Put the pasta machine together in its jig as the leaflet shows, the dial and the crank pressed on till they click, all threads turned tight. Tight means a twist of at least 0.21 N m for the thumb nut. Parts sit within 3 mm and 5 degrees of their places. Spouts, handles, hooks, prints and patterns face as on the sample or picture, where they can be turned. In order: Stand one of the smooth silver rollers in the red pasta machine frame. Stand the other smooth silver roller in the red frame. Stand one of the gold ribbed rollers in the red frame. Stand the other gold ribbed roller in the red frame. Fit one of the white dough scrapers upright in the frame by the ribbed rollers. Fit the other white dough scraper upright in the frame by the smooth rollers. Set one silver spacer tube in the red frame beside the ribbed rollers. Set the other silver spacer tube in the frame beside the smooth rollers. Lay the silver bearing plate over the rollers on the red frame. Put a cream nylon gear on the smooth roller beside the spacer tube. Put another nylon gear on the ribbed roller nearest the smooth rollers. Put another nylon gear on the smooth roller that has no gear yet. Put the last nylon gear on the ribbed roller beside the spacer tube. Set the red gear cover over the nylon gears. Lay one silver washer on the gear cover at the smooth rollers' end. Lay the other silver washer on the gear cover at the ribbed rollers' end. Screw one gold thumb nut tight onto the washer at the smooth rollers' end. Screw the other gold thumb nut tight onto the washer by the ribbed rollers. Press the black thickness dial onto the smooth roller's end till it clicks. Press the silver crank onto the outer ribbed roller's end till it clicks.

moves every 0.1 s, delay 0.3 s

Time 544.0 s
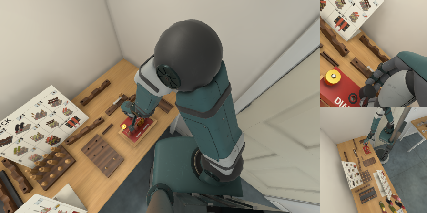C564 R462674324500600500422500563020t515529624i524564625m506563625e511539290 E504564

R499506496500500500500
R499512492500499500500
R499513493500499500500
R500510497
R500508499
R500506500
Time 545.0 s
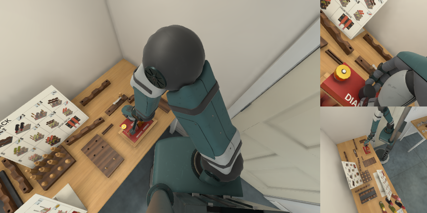C564 R462680322500600500422500562020t515529624i524564625m506563625e505543293 E504564

hold
hold
hold
R500503499500500500500t503529489i498485495m499486495
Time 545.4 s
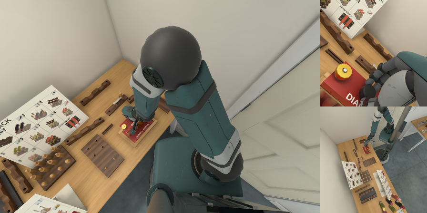C564 R462681322500600500422500562020t515529624i524564625m506563625e505543293 E504564

R500505499t503533486i497482493m499484493
R500506500t504534485i497481493m499483492
R501508500
R501510500
R501512500
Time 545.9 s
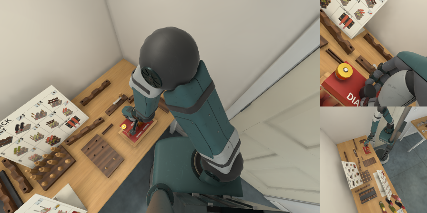C564 R462682322500600500422500562019t514530624i523564625m506563625e504544294 E504564

R500514499
R501515499
R501515499
hold
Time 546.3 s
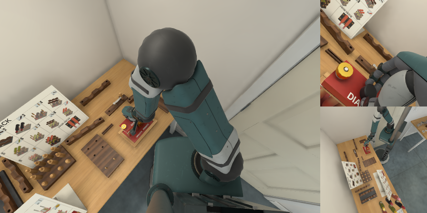C564 R461683323499600501422499562019t514529624i523563625m505562624e503545295 E504564

hold
R501512499
R501509499
R501506499
R501503499
R501501499
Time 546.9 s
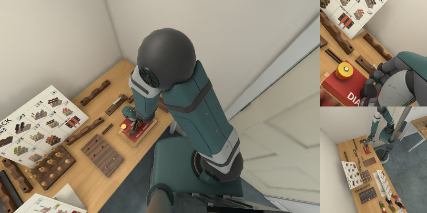C564 R461683323499600501422499562018t514529623i523563625m505562624e503545295 E504564

R501499499
R501498499
hold
Ri498482494m500482492
